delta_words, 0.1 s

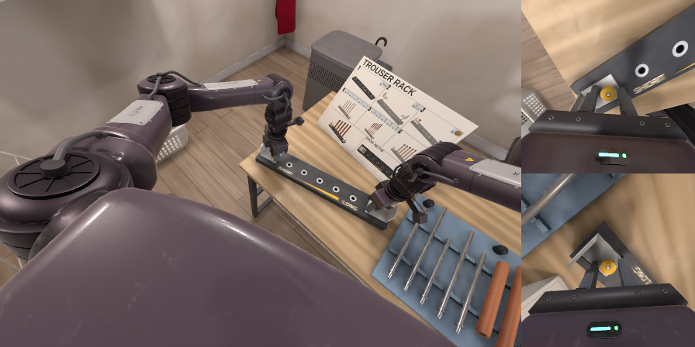R 387 645 237, 1 100 0, -94 1 -33, 36. L 53 645 456, 0 100 0, 33 0 -94, 36. Base. Head 31 60. Camera 689, 0 87 50, 100 0 0

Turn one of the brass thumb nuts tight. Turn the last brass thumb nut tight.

R up 1 ccw 27 L right 1 up 1 ccw 27 B500500500 E500500
